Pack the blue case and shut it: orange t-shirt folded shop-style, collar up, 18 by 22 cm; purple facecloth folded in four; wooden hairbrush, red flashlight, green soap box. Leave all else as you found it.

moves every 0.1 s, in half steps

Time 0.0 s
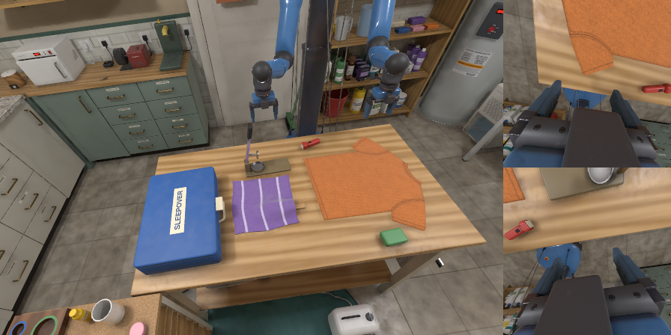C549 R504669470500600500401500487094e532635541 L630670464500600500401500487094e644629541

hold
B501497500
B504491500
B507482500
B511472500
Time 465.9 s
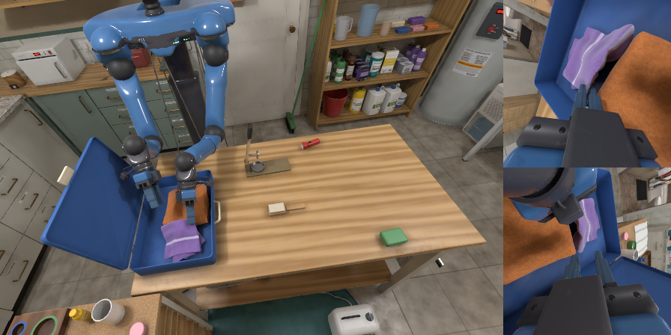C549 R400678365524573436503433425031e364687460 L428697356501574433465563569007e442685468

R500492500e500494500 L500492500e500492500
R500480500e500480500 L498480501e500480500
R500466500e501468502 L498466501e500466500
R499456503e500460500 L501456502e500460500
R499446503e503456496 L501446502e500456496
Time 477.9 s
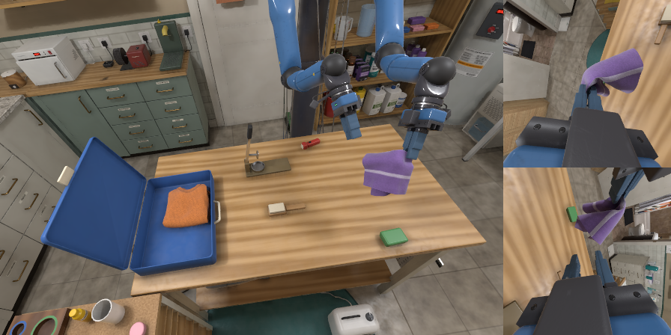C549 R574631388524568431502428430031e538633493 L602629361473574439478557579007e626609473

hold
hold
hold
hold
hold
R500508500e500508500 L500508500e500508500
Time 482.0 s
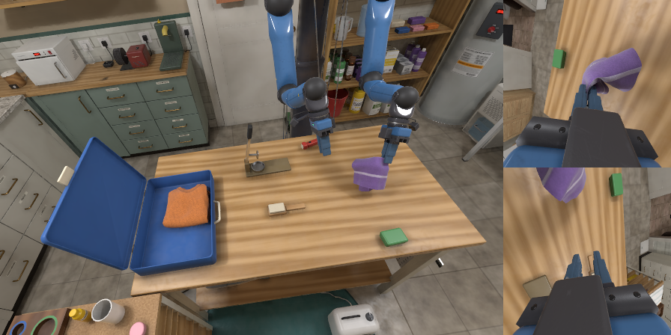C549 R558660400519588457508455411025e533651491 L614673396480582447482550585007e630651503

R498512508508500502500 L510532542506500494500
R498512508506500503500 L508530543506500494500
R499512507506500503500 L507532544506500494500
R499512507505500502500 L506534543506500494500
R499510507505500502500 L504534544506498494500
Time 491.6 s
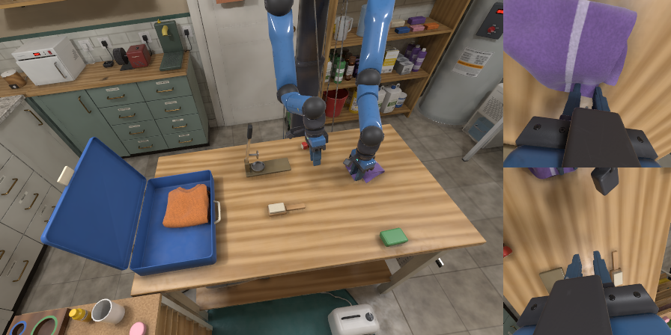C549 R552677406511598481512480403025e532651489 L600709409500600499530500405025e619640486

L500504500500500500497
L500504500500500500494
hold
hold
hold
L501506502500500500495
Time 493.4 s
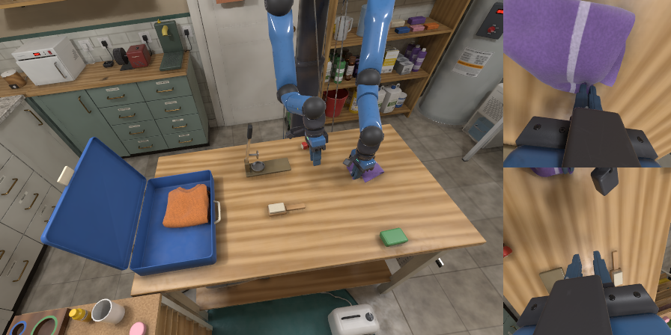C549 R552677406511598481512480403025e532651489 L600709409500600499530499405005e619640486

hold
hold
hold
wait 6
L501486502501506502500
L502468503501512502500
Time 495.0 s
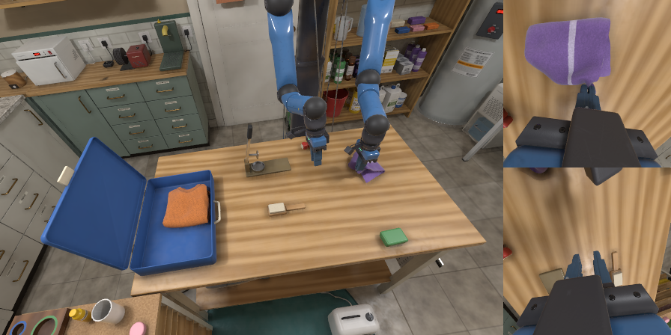C549 R553678406511598481512480403025e533651489 L601697411500600499508499400002e620642489

R504502500 L513474511498554497500
R506502499 L518476515497560495500
R506502499 L521476518497562495500
R506500499499500498500 L523478521498562497500
R506500499 L525478520496562497500
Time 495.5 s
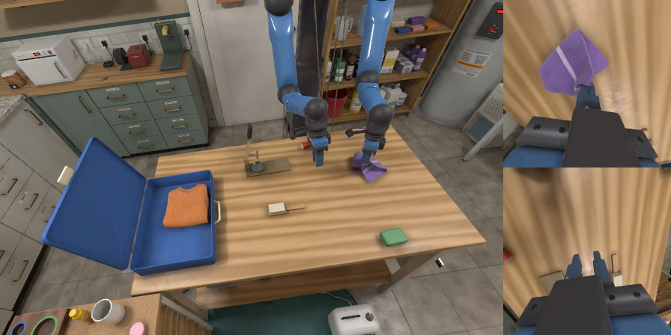C549 R554678405511598481512480403025e533651489 L606691415502600496457497410002e622646494

R506502499 L526482522495562496500
R509502500 L528484521497564495500
R512502500501496502500 L528488521497562495500
R515504498501494502500 L528492521498562497500
R520504498501494502500 L527496519498562497500
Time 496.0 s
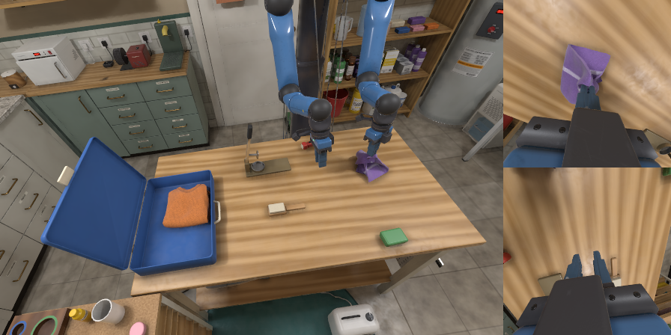C549 R558679405511598482514480403025e534650489 L615687421501600491411497455002e626650502

R522506499503494501500 L525498516497562495500
R527508499503494501500 L525500516497562495500
R530508497501494502500 L527500515497562495500
R535508496501492502500 L527502515497562495500
R537508497503492501500 L527502515496562493500
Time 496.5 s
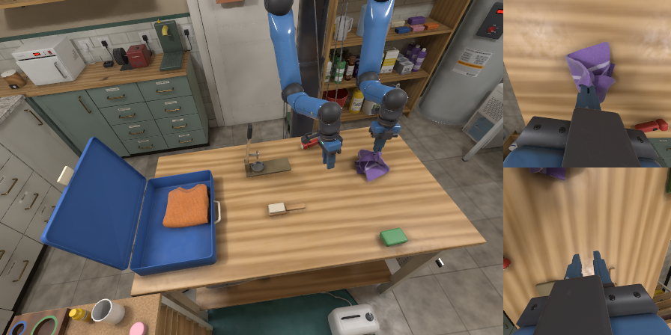C549 R566681404511598484521482404025e538649486 L622687425499599487401501513002e629653508

R542510497503494501500 L527504515496562493500
R544510496501494502500 L527504515497562495500
R546510497500494500500 L529506516499562494500
R546512497502494499500 L528508514499562494500
R548512496503494501500 L528512514497562495500
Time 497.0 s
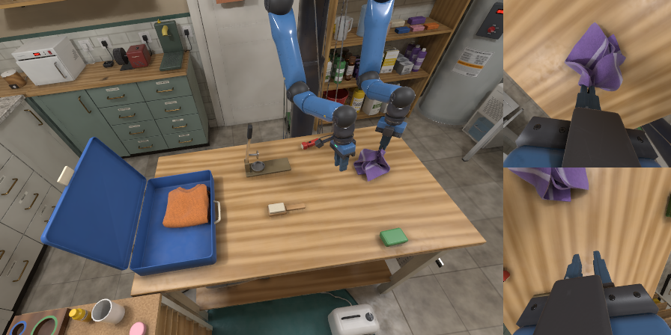C549 R579685403511599487527485405025e543646483 L630689429497599486425507566002e632655513

R547510494501494502500 L527514512497558495500
R529506498 L517508506498536497500
L506502503499512498500
R498500501
hold
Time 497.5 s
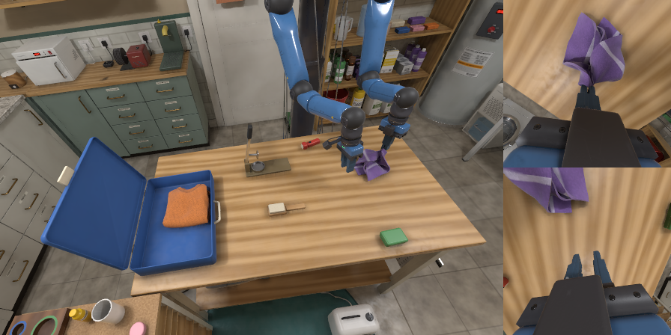C549 R584686402510599488529485405025e546644481 L633691431495599485442509581002e633656516

hold
hold
R529514502504498503500 L504498503
R557528507507496505500 L507498505499502503500
R565530509507494508500 L510498506
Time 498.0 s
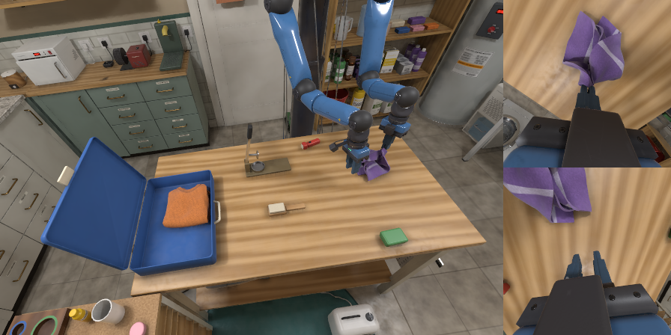C549 R592690403508599491531489406025e550642480 L634690431494599485442509581002e633656516

R564530508507494508500 L510498506499500503500
R564530508508496507500 L507498505500500504500
R564530508508496507500 L507498505
R562530509508496507500 L507498505
R557528507506496506500 L507498505501500502500
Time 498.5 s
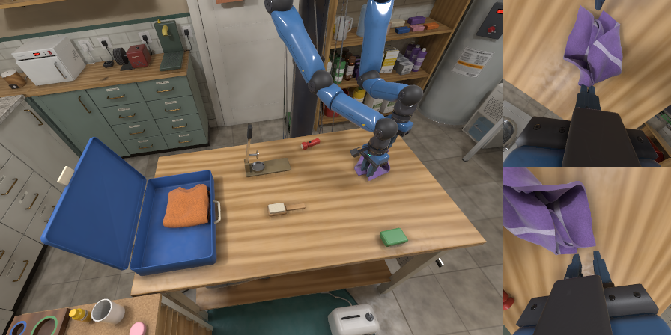C549 R609699405501600499536499407025e563629472 L636690433492599485442507581002e634657517

R535516505 L506498503
R514504504
R501500502502500499500
hold
R497498499500500500500
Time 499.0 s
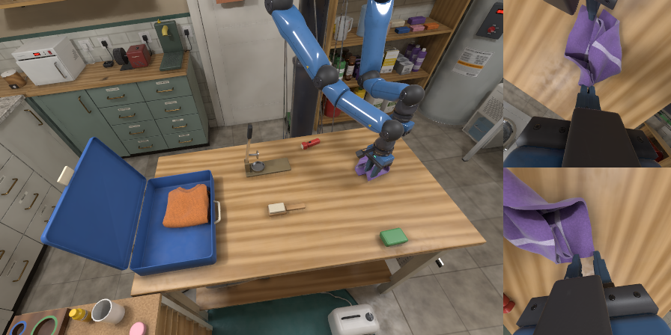C549 R612700406500600500537500407025e567623469 L637690433492599486442507581002e635657517

L500500500498502501500
R502500503 L500494500
R503500505503500501500 L501486502496500500500
R503500505505500502500 L500482500495500498500
R503498505 L498484501495500498500
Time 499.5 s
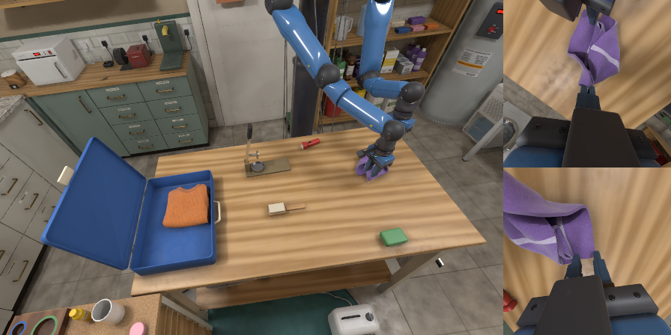C549 R613700406499600503537503407025e568621468 L637687433492598482442510581002e635657518

R500500504503500501500 L498490501
hold
R500498500
hold
hold
R500508500e498512501 L500508500e500510500
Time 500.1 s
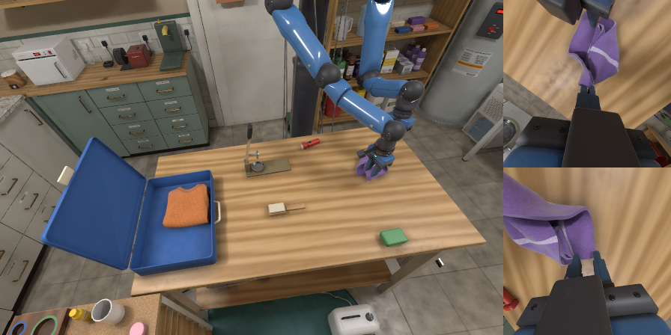C549 R613700407499600504537504407025e569621468 L637686433492598481442510581002e634657519

R500524500e498526501 L500522500e500524500
R500534500e498536501 L500534500e500536500
R502532499e500536500 L500534500e500534500
R500522500e498526501 L500522500e500524500
hold
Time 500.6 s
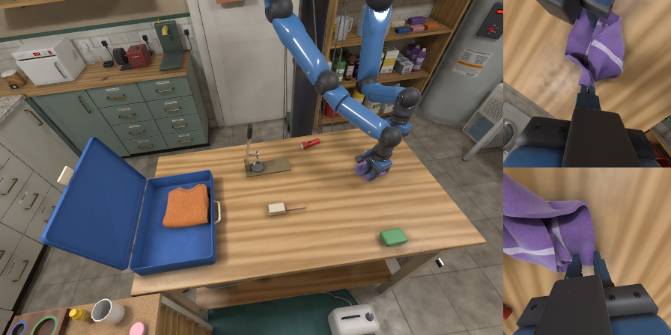C549 R613708407499600504537504407025e569629468 L637694433492598481442510581002e635665518

R498504501
hold
L500502500
hold
hold
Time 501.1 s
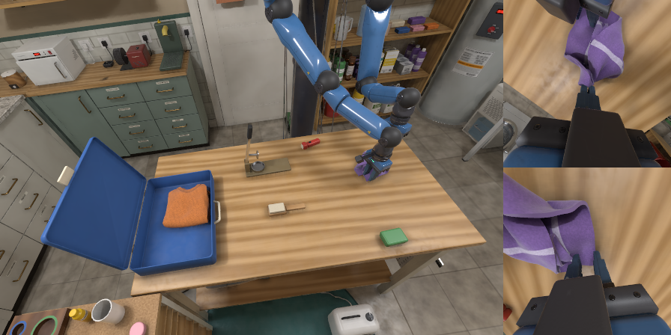C549 R613708407499600504537504407025e569628468 L637694433492598481442511581002e635665518

R498506501
R498508501
hold
R498508501
hold
R498510501
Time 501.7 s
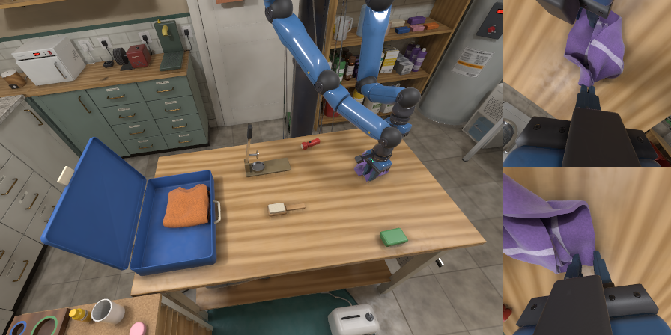C549 R613708407499600504537504407025e569628467 L637694433492598481442511581002e635665518

hold
R498508501500500500494
hold
R498510501
hold
hold
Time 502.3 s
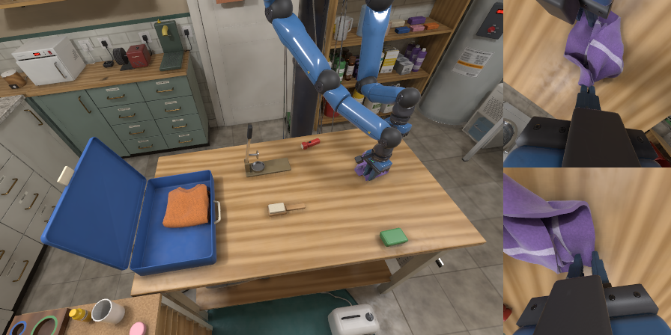C549 R613708407500600504537504407019e569627467 L637694433492598481442511581002e634665518

hold
R498510501498500501495
hold
hold
hold
R500508500500500500495
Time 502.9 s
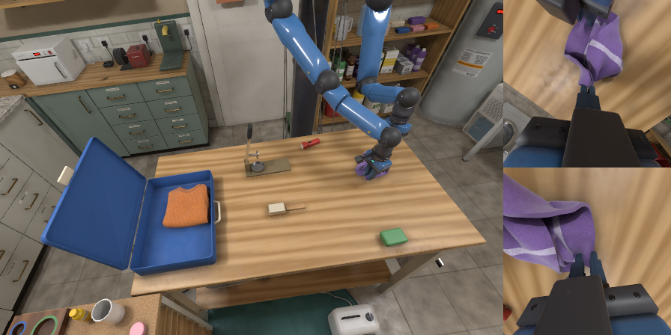C549 R613708407499600504537504407015e569628467 L637694433492598481442511581002e635665518

hold
hold
hold
R498510501498500501497
hold
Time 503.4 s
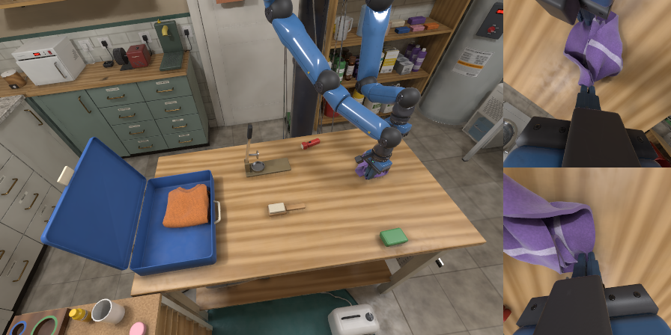C549 R613708407499600503537503407006e569628467 L637694433492598481442511581002e634665518

hold
R498510501
hold
hold
hold
hold
hold
hold
hold
hold
hold
R498508501
hold
R498510501
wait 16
R498510501
hold
hold
hold
hold
hold
hold
hold
hold
hold
hold
hold
hold
hold
hold
R498508501
hold
R498510501
hold
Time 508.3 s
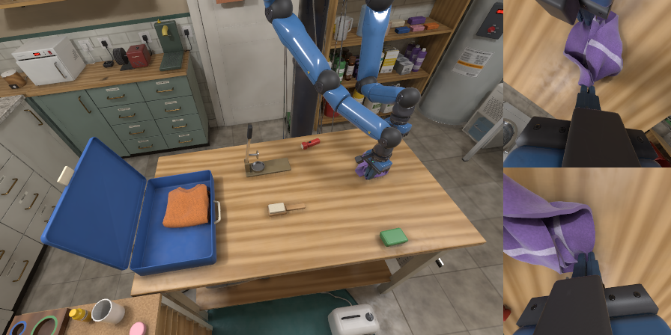C549 R613708407499600503537503407006e569628467 L637694433492598481442511581002e635665518

hold
hold
hold
R498510501
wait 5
R498510501500502500497
hold
R498510501500500500500
hold
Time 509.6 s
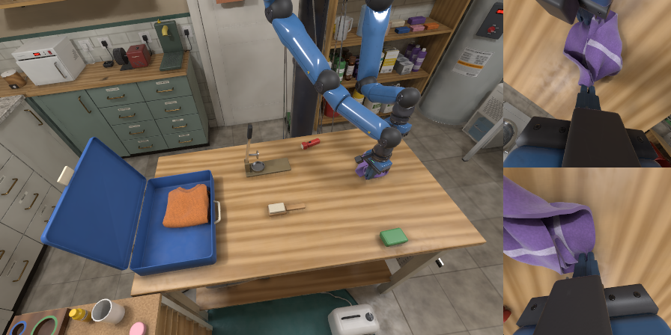C549 R613708407500600503536503407004e569627467 L637694433492598481442511581002e635665518

R497510504
hold
hold
hold
hold
R495492503497500502500 L503490496499504498500
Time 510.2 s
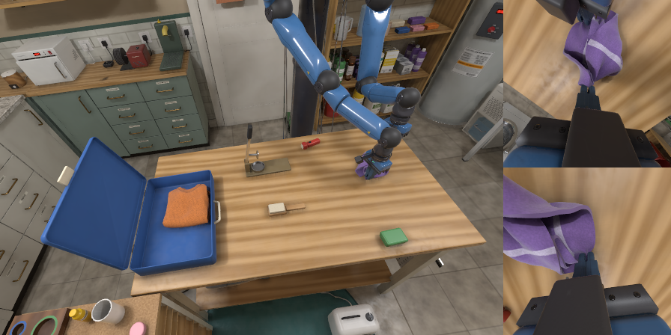C549 R613708407500600503536503407004e569628467 L637694433492598481442511581002e635665518

R492474502494500501500 L504480491496506497500
R488462502493500499500 L504476491495506496500
R483456503492500498500 L502476492495508496500
R478456501489502497500 L502476492495508496500
R471454498488504495500 L502476492497506495500
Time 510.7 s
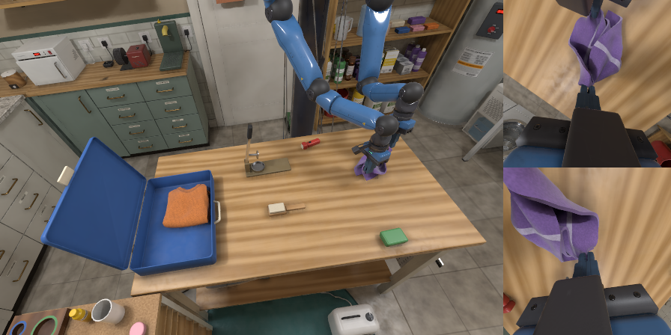C549 R609697407502600494535494407004e563640475 L638687431494597478448516584002e635664516

R461452497490506494500 L502478492497506495500
R451452495490506494500 L504478491495508496500
R444452495490506494500 L504478491496506497500
R442454496490506494500 L505478493498506497500
R462472498 L503486496
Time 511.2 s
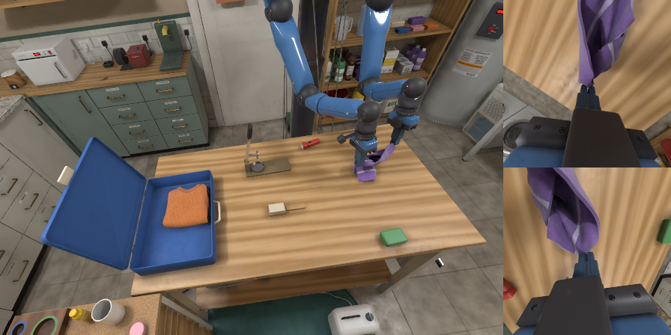C549 R595684406507598484530483406004e553649481 L639681428496597476454520586002e635663513

hold
hold
R502500499
R500500500497500499500
hold
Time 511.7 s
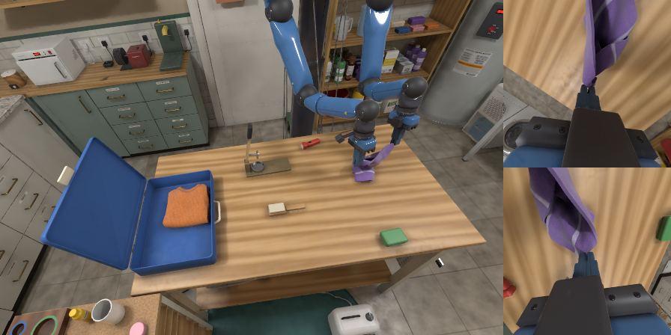C549 R595684405507598484530482406004e553649481 L639681428496597476454520586002e635663512

hold
R500498500
R496486497496502497500 L502488492494504497500
R488466491487506493500 L505468476488510491500
R480452488480508493500 L505454468484514488500
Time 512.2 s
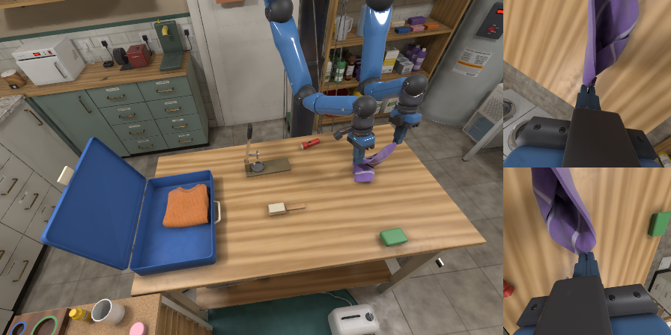C549 R594680405509597479527477406004e551650482 L639678426498596471457525587002e635662511

R474448490480510493500 L501452465483516487500
R474448490480510493500 L499454466483516487500
R474452490481510495500 L498454464482516489500
R474454491481510495500 L495458464483518491500
R474456491483510494500 L494460460486518492500
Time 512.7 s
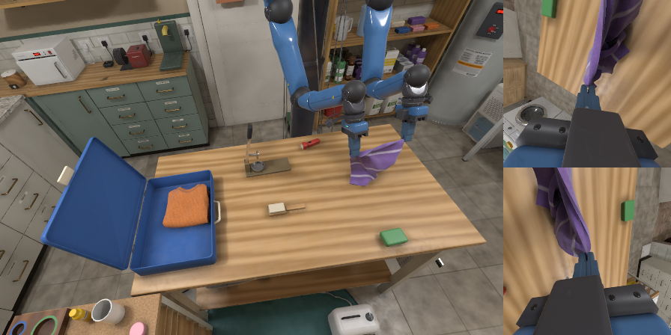C549 R586665402512590459516457411004e548654486 L639664415503589455477544587002e634660505

R473458492484510495500 L492460461486516492500
R474458494484510495500 L489462460486516492500
R472462495485514497500 L485464460487518493500
R472466495486518499500 L483466461487518498500
R472466495487518501500 L483468461486518499500
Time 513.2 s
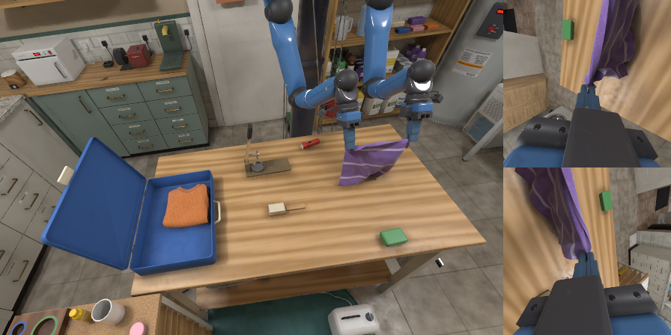C549 R578654400509583445503444417004e546656488 L634654403498583445494555583002e634656498

R470466496488520500500 L480468461486518499500
R468470495488522500500 L476468461488518500500
R466472496488522502500 L473468460488518500500
R464470497489520501500 L470470459488518500500
R461472497490520503500 L467470459489518501500
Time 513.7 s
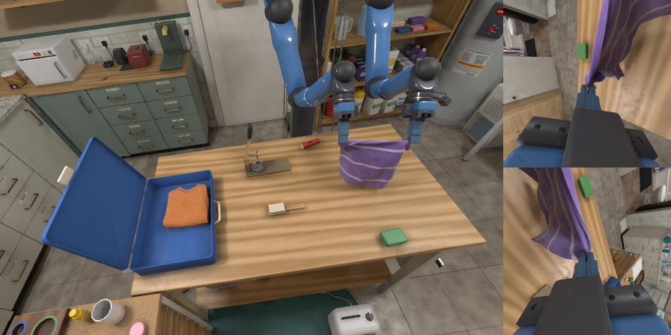C549 R570646399499577436489436424004e545656489 L626646392487577437508564577002e633652491

R459474496490522503500 L463472459489518501500
R459474496490522503500 L460474458489518501500
R457476497490522503500 L459476459489518501500
R455478498493522504500 L457478460492518502500
R455480498493522504500 L454478459492518502500
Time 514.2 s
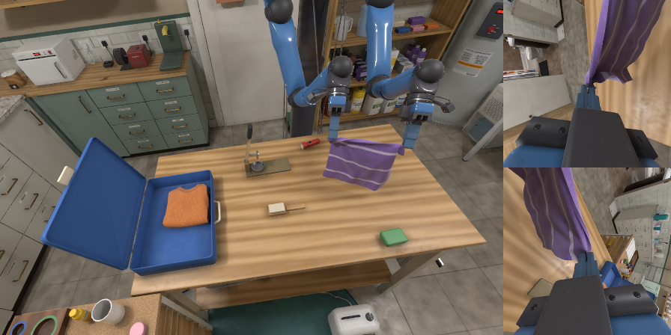C549 R559639398484571431477430433003e545656488 L613639381474571435520570569002e631646483

R455480498493522504500 L451478459492518502500
R464486497495518503500 L462486469494514501500
R481494499 L485494486
L501498497
hold
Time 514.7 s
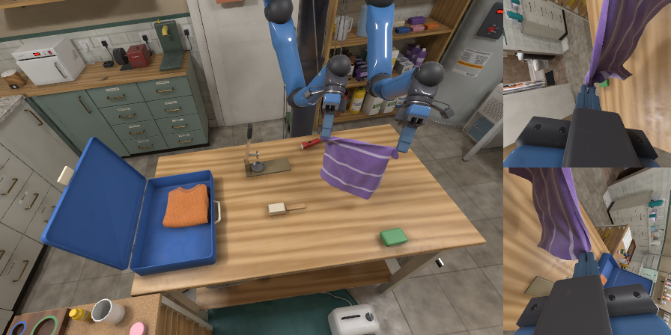C549 R554637397477568431471427438003e544655487 L606637375467569435525572564002e629642479

hold
R497500502
hold
hold
hold
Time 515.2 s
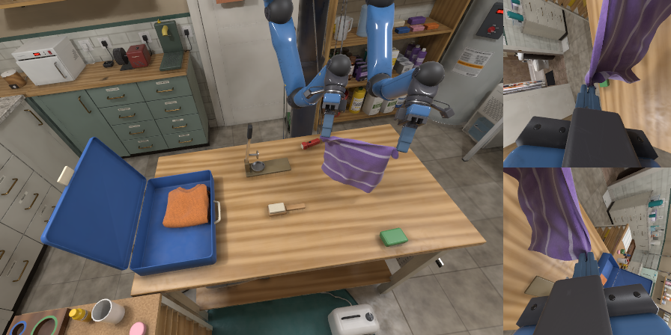C549 R554637397477568431471427438003e544655487 L606637375467569435525572564002e629642479

hold
hold
hold
hold
hold
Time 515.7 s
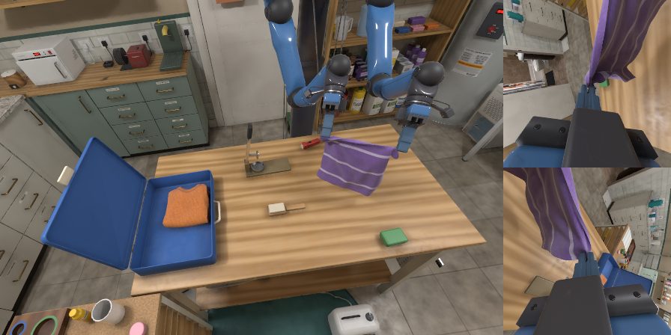C549 R554637398477568431471427438003e544655487 L606637375467569435525573564002e629642479

hold
hold
hold
hold
hold
